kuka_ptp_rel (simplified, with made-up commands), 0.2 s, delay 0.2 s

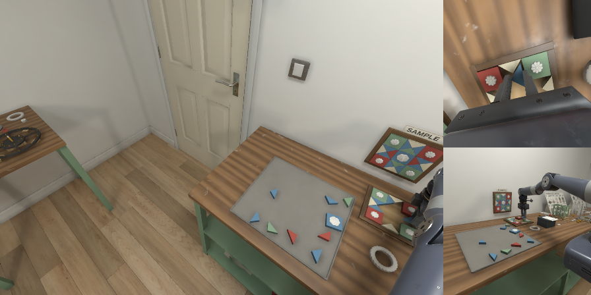R joints 8 86 12 -8 81 81, 746 -131 54, 1 -13 -99, -100 -3 0, 27. Torso joints 541. Base. Camera 5 206 771, 55 46 -70, 65 -76 0

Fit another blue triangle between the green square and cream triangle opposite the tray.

PTP_REL {A1 0.23, A2 -0.65, A3 2.15, A4 0.55, A5 -2.00, A6 -0.09}
GRIP(22.2)
